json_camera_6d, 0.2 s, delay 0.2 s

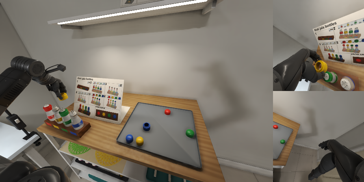R 382 12 136, 7 87 49, 63 -42 65, 96, tips 15 -12 123, 21 106 124, 4 106 125, -13 107 122, -28 104 102. L -439 24 578, 8 87 48, 36 43 -83, 37, tips 16 -20 124, 25 -72 125, 6 -72 125, -10 -43 56, -22 -42 51. Base. Camera 512, -7 -87 -49
{"right": {"position": [0.382, 0.012, 0.136], "rotation": [-0.770, -0.262, 0.582, 0.634, -0.417, 0.651], "gripper": 0.096, "thumb": [0.015, -0.012, 0.123], "index": [0.021, 0.106, 0.124], "middle": [0.004, 0.106, 0.125], "ring": [-0.013, 0.107, 0.122], "little": [-0.028, 0.104, 0.102]}, "left": {"position": [-0.439, 0.024, 0.578], "rotation": [0.931, -0.235, 0.280, 0.358, 0.426, -0.831], "gripper": 0.037, "thumb": [0.016, -0.020, 0.124], "index": [0.025, -0.072, 0.125], "middle": [0.006, -0.072, 0.125], "ring": [-0.010, -0.043, 0.056], "little": [-0.022, -0.042, 0.051]}, "base": [0.000, 0.000, 0.000]}

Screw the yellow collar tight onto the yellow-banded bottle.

{"right": {"position": [0.382, 0.012, 0.136], "rotation": [-0.770, -0.261, 0.583, 0.634, -0.415, 0.652], "gripper": 0.096, "thumb": [0.015, -0.012, 0.123], "index": [0.021, 0.106, 0.124], "middle": [0.004, 0.106, 0.125], "ring": [-0.013, 0.107, 0.122], "little": [-0.028, 0.104, 0.102]}, "left": {"position": [-0.523, 0.049, 0.594], "rotation": [0.882, -0.284, 0.376, 0.465, 0.399, -0.790], "gripper": 0.022, "thumb": [0.018, -0.053, 0.114], "index": [0.022, -0.054, 0.120], "middle": [0.006, -0.056, 0.120], "ring": [-0.010, -0.043, 0.056], "little": [-0.022, -0.042, 0.051]}, "base": [0.000, 0.000, 0.000]}
